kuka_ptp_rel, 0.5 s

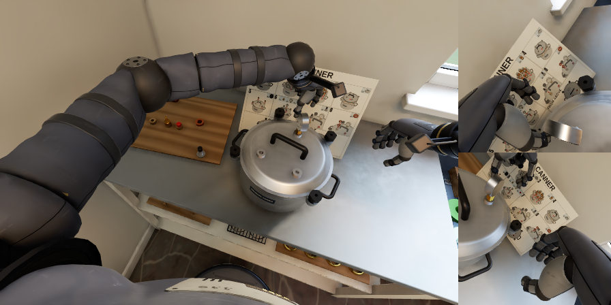R joints 14 42 0 123 47 -90 9, 482 -300 277, 0 0 -100, 96 27 0, 34, tips 16 22 124, 21 71 125, 4 72 125, -13 72 121, -28 74 109. L joints 79 4 -88 67 59 -56 36, 626 -113 254, -1 0 -100, -82 57 1, 55, tips 15 -10 124, 24 -80 126, 6 -80 125, -10 -40 66, -21 -39 60. Torso joints 890. Base. Head 12 57. Camera 118 15 728, 54 11 -84, 20 -98 0

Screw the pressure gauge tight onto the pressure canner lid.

R: PTP_REL {A1 -0.14, A2 0.06, A3 0.16, A4 0.30, A5 0.06, A6 -0.09, A7 0.11}
R: GRIP(34.4)
L: PTP_REL {A1 0.83, A2 -5.50, A3 -1.58, A4 -3.69, A5 -2.62, A6 -2.07, A7 7.77}
L: GRIP(50.2)
L: SET_thumb({thumb_x 1.1, thumb_y -2.8, thumb_z -0.1})
